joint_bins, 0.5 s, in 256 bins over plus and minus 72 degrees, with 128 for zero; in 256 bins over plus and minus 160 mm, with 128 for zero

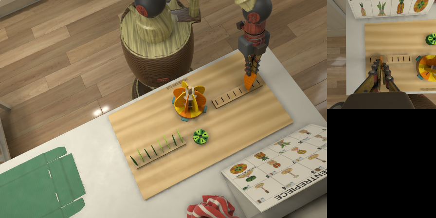R joints -50 -9 28 114 -12 34 41, 357 344 150, 24 11 -96, 33 -94 -2, 2. Torso joints 137. Camera 780 29 1028, -34 -4 -94, 12 99 -8

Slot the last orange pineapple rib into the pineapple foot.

128 125 123 126 131 137 125 0 128
